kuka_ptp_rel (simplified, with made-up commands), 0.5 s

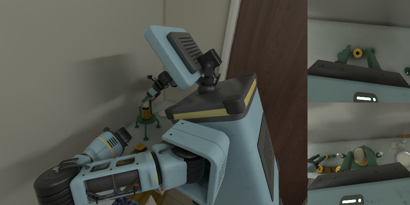R joints 127 38 -87 121 -115 78 70, 529 -93 258, 64 19 -74, 28 -96 0, 38. L joints 111 55 -105 127 -144 67 82, 520 223 65, 65 -4 -76, -7 -100 -1, 48. Torso joints 426. Base. Camera -58 530 636, 58 -70 -43, -78 -63 -3

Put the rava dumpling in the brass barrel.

R: PTP_REL {A1 -1.83, A2 0.12, A3 -2.69, A4 0.71, A5 -3.63, A6 -2.00, A7 1.68}
R: GRIP(37.1)
L: PTP_REL {A1 0.08, A2 0.02, A3 0.04, A4 -0.01, A5 0.09, A6 -0.01, A7 -0.06}
